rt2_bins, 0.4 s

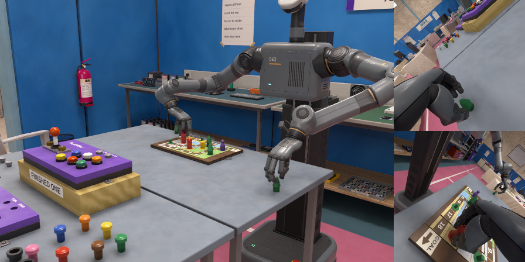R 316 -436 47, -1 2 -100, -5 100 2, 17, tips 16 29 124, 25 61 125, 6 63 124, -14 43 56. L 553 200 53, 3 -1 -100, -99 17 -3, 34, tips 16 -22 124, 26 -72 125, 6 -72 125, -13 -40 67. Base. Camera 1618 742 511, -74 -62 -25, -64 77 0

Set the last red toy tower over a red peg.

0 128 128 128 128 128 128 184 128 123 128 129 134 128 128 133 128 128 127 130 129 128 106 128 128 128 196 129 122 128 128 132 128 128 132 128 128 128 128 128 128 128
